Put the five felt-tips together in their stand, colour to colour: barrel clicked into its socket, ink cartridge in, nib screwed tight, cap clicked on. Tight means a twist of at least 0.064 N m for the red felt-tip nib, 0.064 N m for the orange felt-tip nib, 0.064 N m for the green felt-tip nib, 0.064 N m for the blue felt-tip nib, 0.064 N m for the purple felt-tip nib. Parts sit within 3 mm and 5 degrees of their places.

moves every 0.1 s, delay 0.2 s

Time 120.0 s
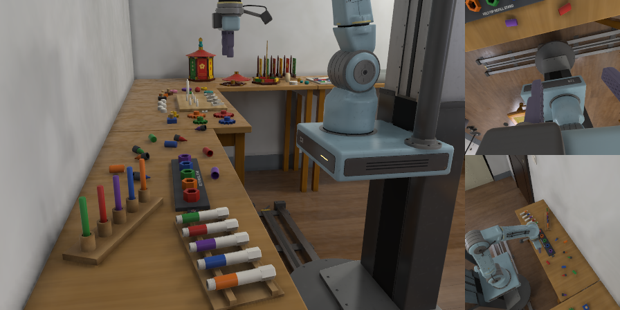C518 R497515516500600500484500599072e566425536

hold
B500503500
B500510500
B500519500
B500529499
B500538499
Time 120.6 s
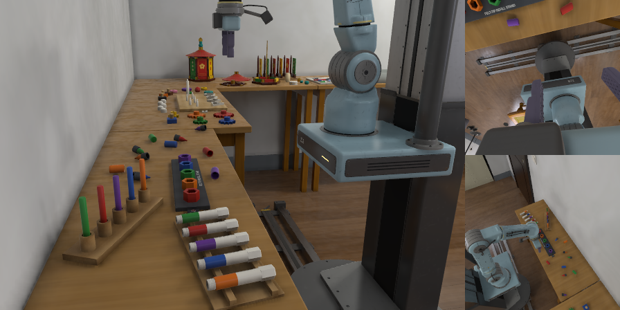C518 R497515513500600500484500599072e566425534

B500546499
B500552499
B500557499
B500562499
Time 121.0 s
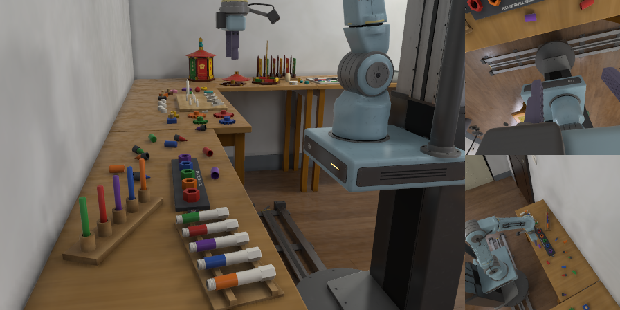C518 R501515493500600500484500599072e570425513

B500565499
B500567499
B499566499
B499565499
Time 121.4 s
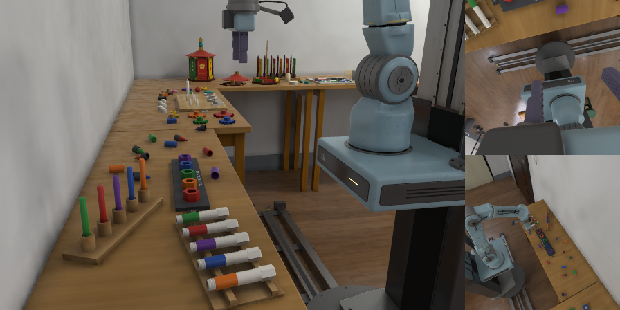C518 R505515470500600500484500599072e573425493

B500561499
B500556499
B500551499
B500544499
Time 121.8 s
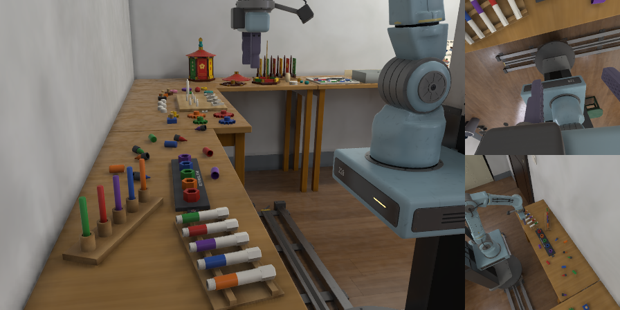C518 R509515443500600500484500599072e578425465

B499536499
B499527500
B500518500
B500508500
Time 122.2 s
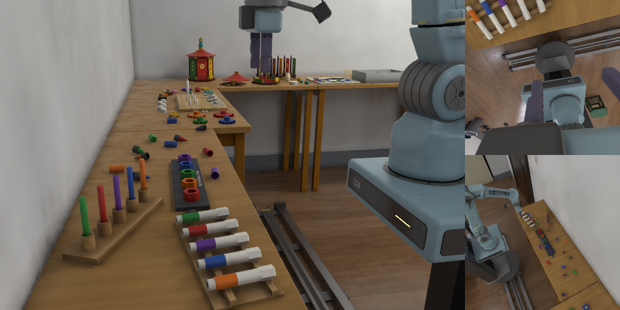C518 R512515425500600500485500599072e581425446

hold
hold
hold
hold
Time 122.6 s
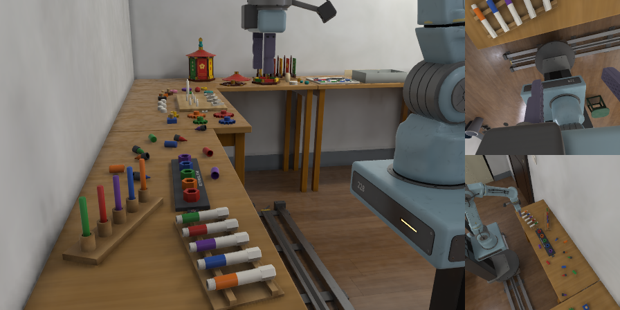C518 R513515422500600500485500599072e582425441

hold
R497497498500500500460
R492497495500500499460
R485508491501499495460
R479523488502498490500
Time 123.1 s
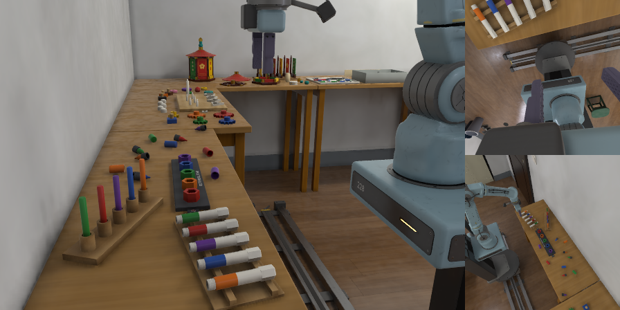C518 R512515422500600500485500599071e582425441

R476535486503496485500
R476543486504496482500
R478546487504496482500
R481548488504496482500
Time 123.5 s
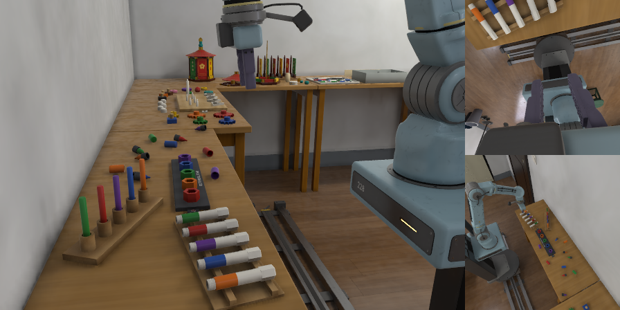C518 R503525416518598503481500598031e557434434

R483547490504496482500
R484548491505496482500
R485549492505496482500
R488548492505496483500
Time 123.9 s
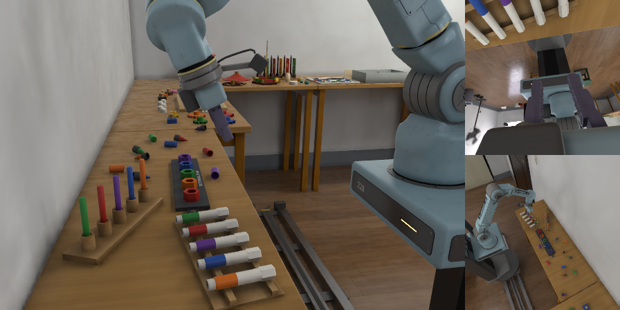C518 R495543412541591510475500597031e537449428

R490546494505496485500
R492543495504497487500
R495532497503499492500
R497520499
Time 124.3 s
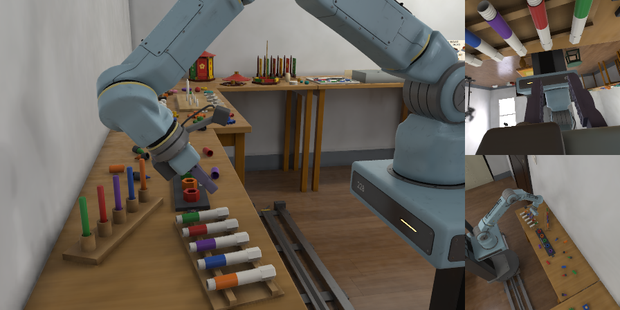C518 R490564408562576520469500595031e517474420

R499510499500500500500
hold
hold
hold
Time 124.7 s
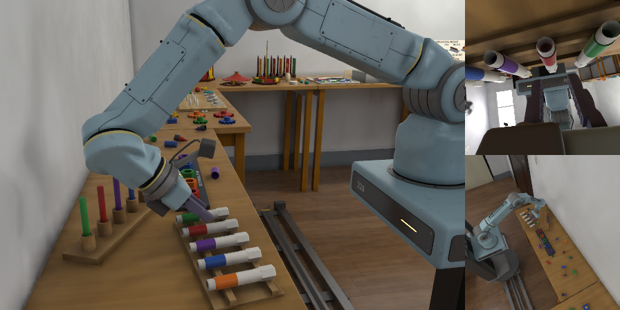C518 R488575407567571523468500595031e512485418

R504508503
R508516506500499500500
R509519506
R508517505
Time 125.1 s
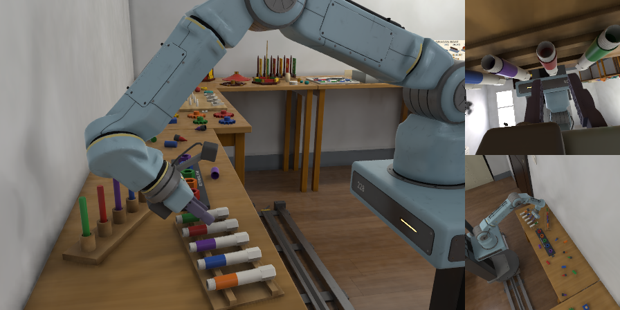C518 R489577408567571523468500595031e511485418

R505511503
R503506502500500500468
hold
hold
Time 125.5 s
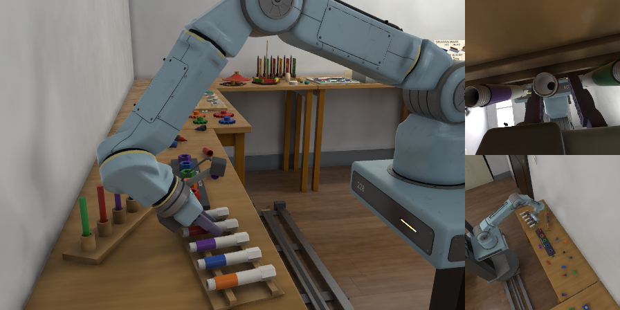C518 R492583410567571523467500594031e510487418

hold
hold
hold
R500499500
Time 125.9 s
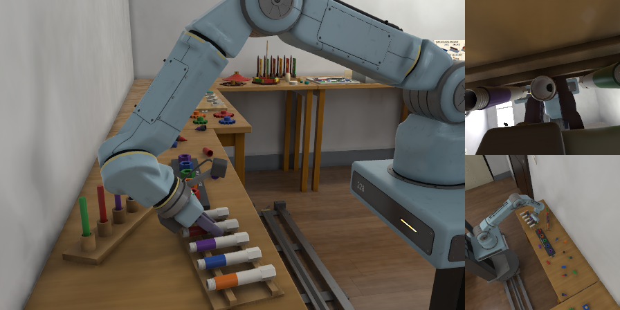C518 R493583410567571523467500595017e510488418

R500493500
R499485501499499502500
R498479505497498509500
R496476510494496516500
